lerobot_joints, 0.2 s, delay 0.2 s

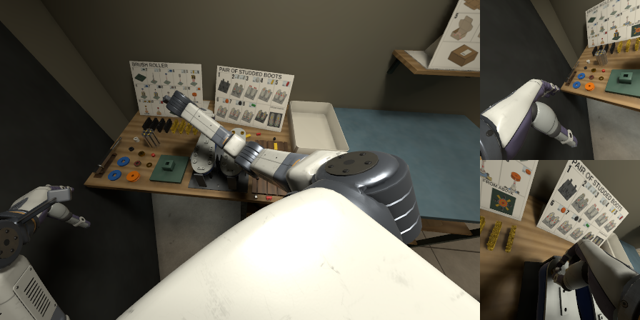R joints 44 10 -21 70 -15 -105 78, 660 -285 132, -1 1 -100, 31 -95 -1, 3, tips 14 33 124, 16 59 125, 7 44 63, -10 41 57, -22 41 51. L joints 19 18 -10 135 12 -102 28, 496 198 253, 18 -9 -98, -98 -8 -18, 96, tips 15 12 123, 21 -106 124, 4 -106 125, -13 -107 122, -28 -104 102. Torso joints 817. Base. Head -40 54. Camera 106 -46 670, 45 -37 -81, -64 -77 0
{"right_j1.pos": 44.2, "right_j2.pos": 9.9, "right_j3.pos": -21.3, "right_j4.pos": 70.0, "right_j5.pos": -14.8, "right_j6.pos": -104.8, "right_j7.pos": 77.7, "right_grip.pos": 3, "right_thumb_x.pos": 14.4, "right_thumb_y.pos": 33.4, "right_thumb_z.pos": 124.3, "right_index_x.pos": 15.7, "right_index_y.pos": 59.2, "right_index_z.pos": 125.0, "right_middle_x.pos": 6.5, "right_middle_y.pos": 44.2, "right_middle_z.pos": 63.2, "right_ring_x.pos": -10.2, "right_ring_y.pos": 40.8, "right_ring_z.pos": 57.1, "right_little_x.pos": -21.6, "right_little_y.pos": 41.0, "right_little_z.pos": 51.2, "left_j1.pos": 19.0, "left_j2.pos": 18.1, "left_j3.pos": -10.1, "left_j4.pos": 134.8, "left_j5.pos": 12.2, "left_j6.pos": -102.4, "left_j7.pos": 27.5, "left_grip.pos": 100, "left_thumb_x.pos": 15.1, "left_thumb_y.pos": 12.0, "left_thumb_z.pos": 123.1, "left_index_x.pos": 21.1, "left_index_y.pos": -105.7, "left_index_z.pos": 124.2, "left_middle_x.pos": 4.0, "left_middle_y.pos": -106.2, "left_middle_z.pos": 125.3, "left_ring_x.pos": -12.5, "left_ring_y.pos": -106.9, "left_ring_z.pos": 121.5, "left_little_x.pos": -28.1, "left_little_y.pos": -104.4, "left_little_z.pos": 102.2, "t1.pos": 816.8, "forward.pos": 0.0, "left.pos": 0.0, "turn_left.pos": 0.0, "pan.pos": -39.5, "tilt.pos": 54.3}

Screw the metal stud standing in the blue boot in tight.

{"right_j1.pos": 54.9, "right_j2.pos": 1.5, "right_j3.pos": -14.5, "right_j4.pos": 46.5, "right_j5.pos": -23.5, "right_j6.pos": -113.6, "right_j7.pos": 103.9, "right_grip.pos": 0, "right_thumb_x.pos": 16.6, "right_thumb_y.pos": 45.4, "right_thumb_z.pos": 120.8, "right_index_x.pos": 17.7, "right_index_y.pos": 49.3, "right_index_z.pos": 122.0, "right_middle_x.pos": 6.5, "right_middle_y.pos": 45.1, "right_middle_z.pos": 62.4, "right_ring_x.pos": -10.2, "right_ring_y.pos": 42.0, "right_ring_z.pos": 56.1, "right_little_x.pos": -21.2, "right_little_y.pos": 40.9, "right_little_z.pos": 51.5, "left_j1.pos": 19.1, "left_j2.pos": 18.0, "left_j3.pos": -10.2, "left_j4.pos": 134.9, "left_j5.pos": 12.1, "left_j6.pos": -102.5, "left_j7.pos": 27.6, "left_grip.pos": 100, "left_thumb_x.pos": 15.1, "left_thumb_y.pos": 12.0, "left_thumb_z.pos": 123.1, "left_index_x.pos": 21.1, "left_index_y.pos": -105.7, "left_index_z.pos": 124.2, "left_middle_x.pos": 4.0, "left_middle_y.pos": -106.2, "left_middle_z.pos": 125.3, "left_ring_x.pos": -12.5, "left_ring_y.pos": -106.9, "left_ring_z.pos": 121.5, "left_little_x.pos": -28.1, "left_little_y.pos": -104.4, "left_little_z.pos": 102.2, "t1.pos": 816.7, "forward.pos": 0.0, "left.pos": 0.1, "turn_left.pos": 0.0, "pan.pos": -39.5, "tilt.pos": 54.3}
